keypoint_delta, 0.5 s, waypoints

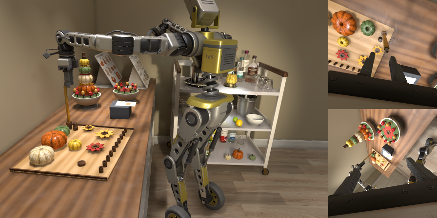R -76 125 1757, -45 65 -62, 65 71 28, 110. L -434 277 1075, 0 100 1, -5 -1 100, 35. Base. Camera 520, 1 34 94, 100 -4 0

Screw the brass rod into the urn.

L476538502499500501499500501 B500500500
